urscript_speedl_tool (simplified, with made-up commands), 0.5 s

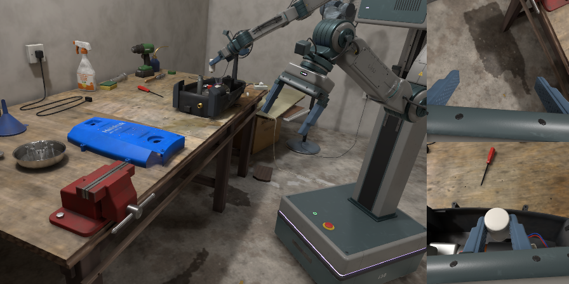R 20 285 1643, -70 65 29, 39 0 92, 30. L 184 231 671, -41 90 -17, -58 -11 81, 110. Camera 1087, 3 41 91, 100 -8 0

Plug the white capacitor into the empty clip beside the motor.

right: speedl(in_tool([-0.055, 0.012, 0.095, 0.00, 0.00, 0.00]), a=5)
right: rq_move(254)
left: speedl(in_tool([0.000, 0.000, 0.000, 0.00, 0.00, 0.00]), a=5)
left: rq_move(0)
